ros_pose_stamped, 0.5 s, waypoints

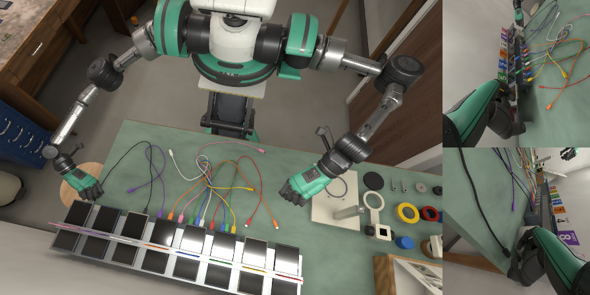R 589 -454 27, 58 0 -81, 4 100 3, 10, tips 18 29 106, 18 65 107, 7 43 74, -10 40 66, -21 39 60. L 483 281 230, 33 15 -93, -42 91 0, 14, tips 17 -26 106, 17 -68 108, 6 -44 75, -10 -40 66, -21 -39 60. Base. Camera 672 90 909, -41 -9 -91, -20 98 0
right_pose: {position: {x: 0.5889, y: -0.4538, z: 0.0271}, orientation: {x: 0.025, y: 0.952, z: 0.008, w: 0.304}}
right_gripper: {position: 0.0100}
right_thumb: {thumb_x: 0.0178, thumb_y: 0.0292, thumb_z: 0.1063}
right_index: {index_x: 0.0178, index_y: 0.0651, index_z: 0.1074}
right_middle: {middle_x: 0.0066, middle_y: 0.0433, middle_z: 0.0745}
right_ring: {ring_x: -0.0098, ring_y: 0.0403, ring_z: 0.0658}
right_little: {little_x: -0.0214, little_y: 0.0391, little_z: 0.0601}
left_pose: {position: {x: 0.4827, y: 0.2809, z: 0.2302}, orientation: {x: -0.213, y: 0.959, z: 0.039, w: 0.182}}
left_gripper: {position: 0.0144}
left_thumb: {thumb_x: 0.0173, thumb_y: -0.0264, thumb_z: 0.1065}
left_index: {index_x: 0.0174, index_y: -0.0679, index_z: 0.1077}
left_middle: {middle_x: 0.0063, middle_y: -0.0436, middle_z: 0.0745}
left_ring: {ring_x: -0.0097, ring_y: -0.0400, ring_z: 0.0663}
left_little: {little_x: -0.0213, little_y: -0.0387, little_z: 0.0596}
base: {forward: 0.0000, left: 0.0000, turn_left: 0.000}

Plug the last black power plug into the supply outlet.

right_pose: {position: {x: 0.5849, y: -0.4529, z: -0.0052}, orientation: {x: 0.026, y: 0.952, z: 0.009, w: 0.304}}
right_gripper: {position: 0.0103}
right_thumb: {thumb_x: 0.0179, thumb_y: 0.0291, thumb_z: 0.1063}
right_index: {index_x: 0.0172, index_y: 0.0655, index_z: 0.1074}
right_ring: {ring_x: -0.0097, ring_y: 0.0400, ring_z: 0.0659}
right_little: {little_x: -0.0211, little_y: 0.0393, little_z: 0.0588}
left_pose: {position: {x: 0.4820, y: 0.2809, z: 0.2298}, orientation: {x: -0.210, y: 0.960, z: 0.040, w: 0.183}}
left_gripper: {position: 0.0150}
left_thumb: {thumb_x: 0.0167, thumb_y: -0.0258, thumb_z: 0.1060}
left_index: {index_x: 0.0175, index_y: -0.0680, index_z: 0.1074}
left_middle: {middle_x: 0.0064, middle_y: -0.0437, middle_z: 0.0738}
left_ring: {ring_x: -0.0099, ring_y: -0.0402, ring_z: 0.0656}
left_little: {little_x: -0.0216, little_y: -0.0395, little_z: 0.0589}
base: {forward: 0.0000, left: 0.0008, turn_left: 0.000}
